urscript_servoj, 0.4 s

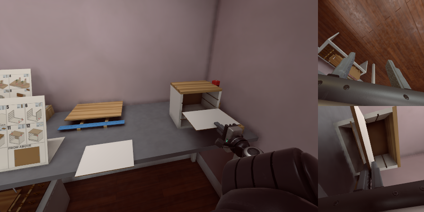R joints -46 18 59 106 121 -5 15, 217 -675 880, 77 -63 0, 0 0 100, 4. L joints 101 50 -98 35 96 -88 -15, 556 533 957, 16 -1 -99, -1 100 -1, 70. Torso joints 337. Base. Head -52 25. Camera 97 -73 1243, 56 -71 -43, -79 -62 0
servoj([-0.7955, 0.3188, 1.0352, 1.8580, 2.1190, -0.0836, 0.2643]) # right
rq_move(245) # right
servoj([1.7694, 0.8805, -1.7031, 0.6152, 1.6767, -1.5285, -0.2595]) # left
rq_move(93) # left
set_torso([0.337])
set_base([0.000, 0.000, 0.0000])
set_head([-0.9054, 0.4425])

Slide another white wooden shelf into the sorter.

servoj([-0.8246, 0.3758, 0.9737, 1.8657, 2.1249, 0.0569, 0.2870]) # right
rq_move(255) # right
set_base([0.000, 0.000, -0.0004])
